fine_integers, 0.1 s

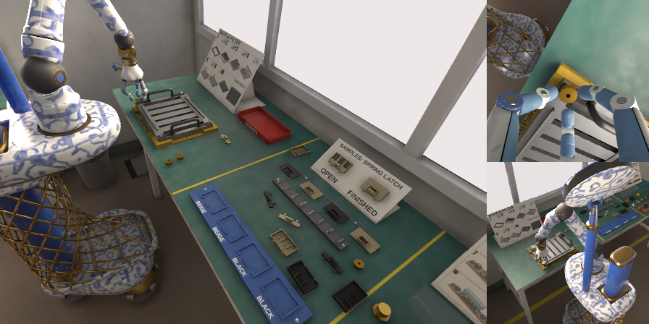R 346 233 65, 1 1 -100, 100 10 1, 32, tips 0 -24 147, 21 12 147, -21 12 147. Base. Camera 148 -963 677, 42 63 -66, 85 -52 6
34645,23280,6469,21096,23252,144,3162,0,-2384,14671,2061,1190,14663,-2073,1167,14676,0,0,0

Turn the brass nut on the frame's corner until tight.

34635,23285,6374,14490,27879,141,3144,0,-2386,14666,2061,1181,14666,-2109,1207,14662,-11,-15,-1
